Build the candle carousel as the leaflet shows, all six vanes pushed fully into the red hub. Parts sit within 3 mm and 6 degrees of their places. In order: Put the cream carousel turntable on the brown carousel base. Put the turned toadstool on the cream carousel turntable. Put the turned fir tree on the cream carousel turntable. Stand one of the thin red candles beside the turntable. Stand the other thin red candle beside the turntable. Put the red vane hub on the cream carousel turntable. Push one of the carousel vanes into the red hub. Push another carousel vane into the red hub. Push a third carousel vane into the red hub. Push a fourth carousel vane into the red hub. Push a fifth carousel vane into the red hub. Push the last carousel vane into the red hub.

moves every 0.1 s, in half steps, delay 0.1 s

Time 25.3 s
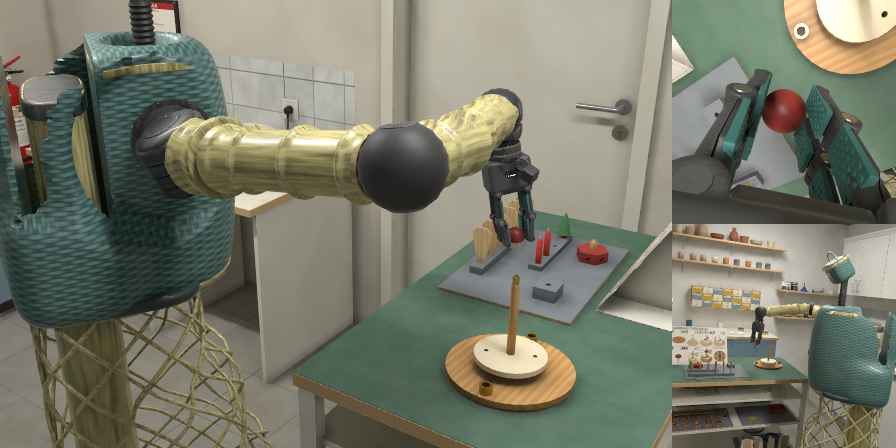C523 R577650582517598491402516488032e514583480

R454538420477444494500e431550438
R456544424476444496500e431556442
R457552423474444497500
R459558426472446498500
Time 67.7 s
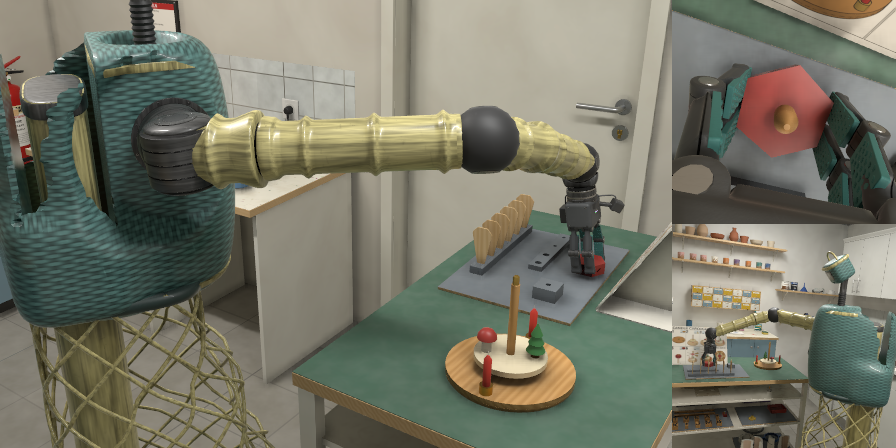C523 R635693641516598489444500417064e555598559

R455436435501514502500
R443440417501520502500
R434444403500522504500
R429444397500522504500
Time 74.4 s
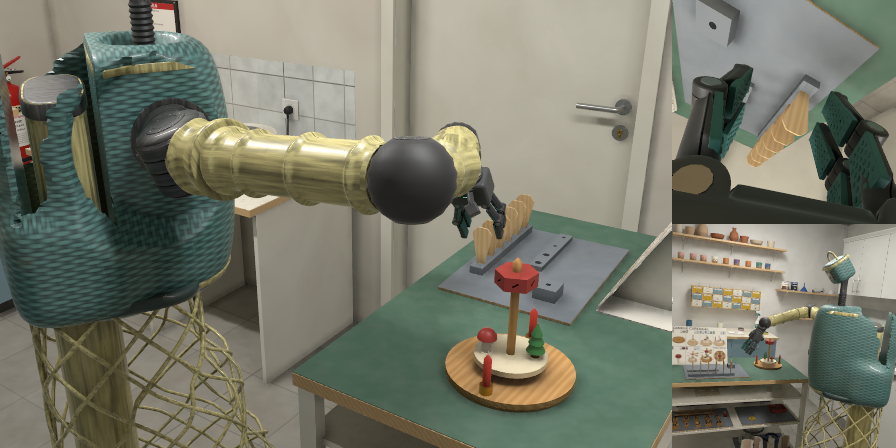C523 R569662620534585540413513547062e517588482

R505540605535518498500
R509538581526512498500
R511534553515506499500
R509522527
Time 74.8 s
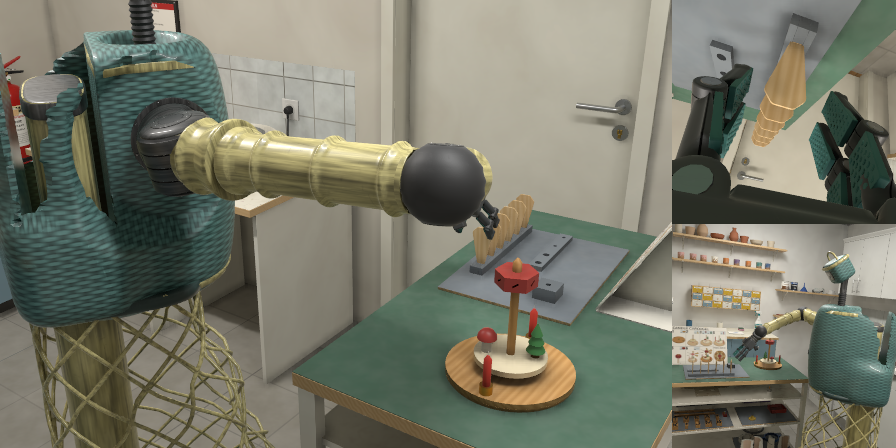C523 R571670640539576553419501558062e528594494

R504510512
R501502502502500499500
hold
hold
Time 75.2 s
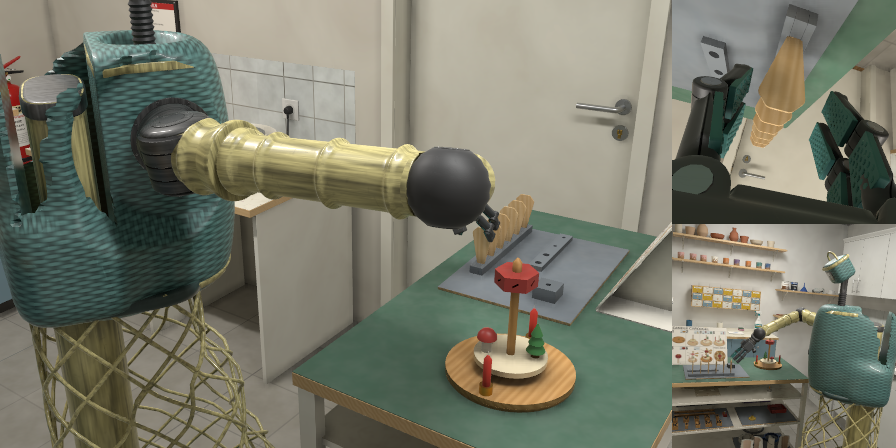C523 R571673642539574554419500559062e531596497

hold
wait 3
R508514507
R515526517
R517530521
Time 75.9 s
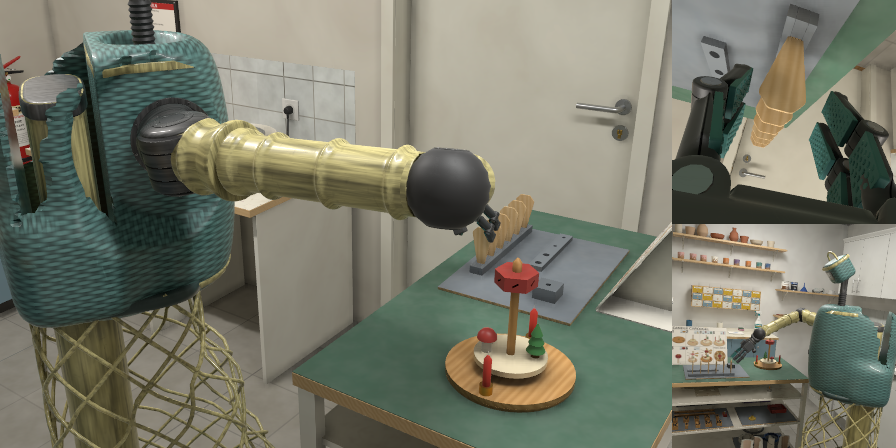C523 R572673642539574554419500558062e531596497

R512526521
R510520515
R508514512499500498474
R504510507
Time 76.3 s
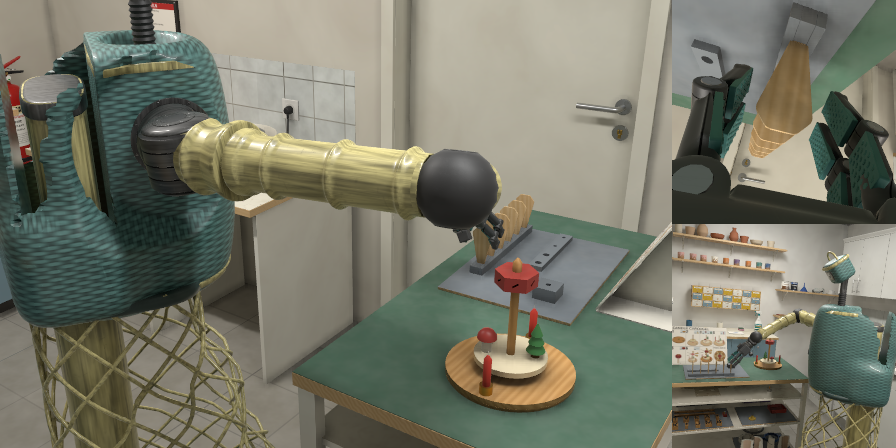C523 R575679646539574554419500558062e535599502

R502504504
hold
hold
R500472500
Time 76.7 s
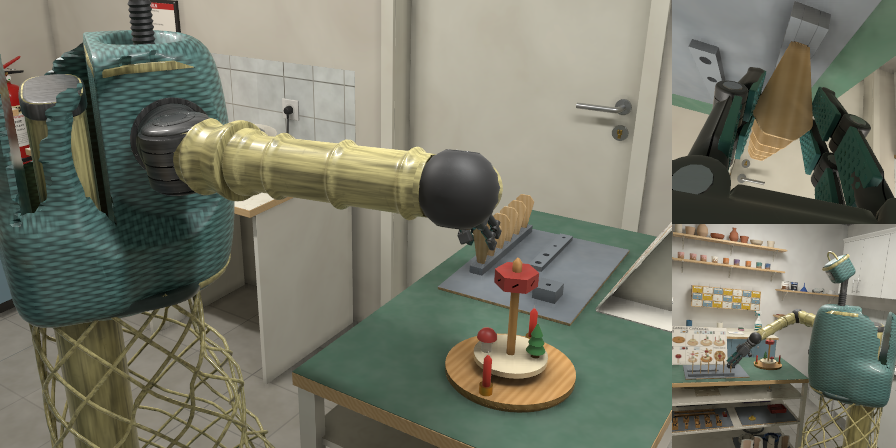C523 R576680647540574554419501558042e535599504

R501446493495498503490e492466493
R502438472480494510500e490436494
R503446452467488519500e491420504
R506462439455484527500e496420515
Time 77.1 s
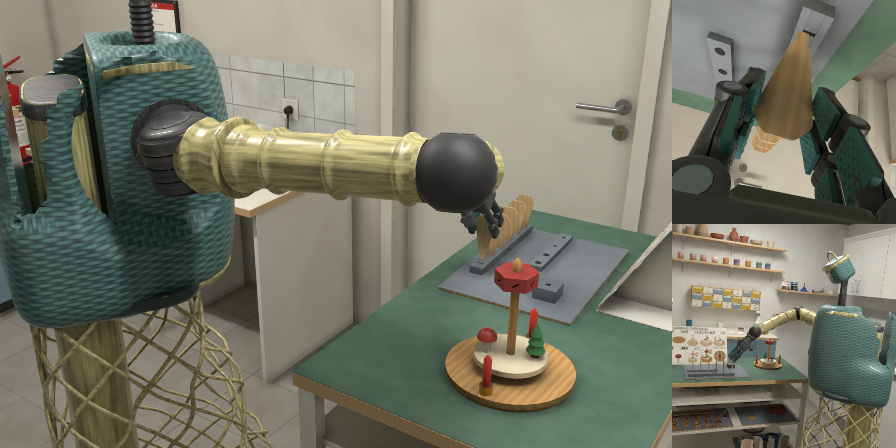C523 R577670643535580548417503556042e534592502

R506476430451480531500e503440523
R506482426448478535500e509452531
R505484424449478536500e514460538
R505484424452476537500e518472540
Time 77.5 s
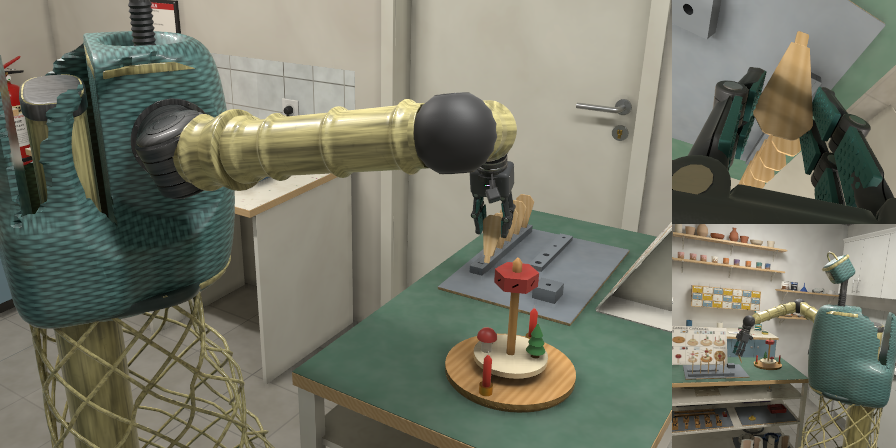C523 R578666630514596525410501544042e534579505

R505484424452476539500
R503484425453476541500
R506482426456478542500
R505482424457478544500
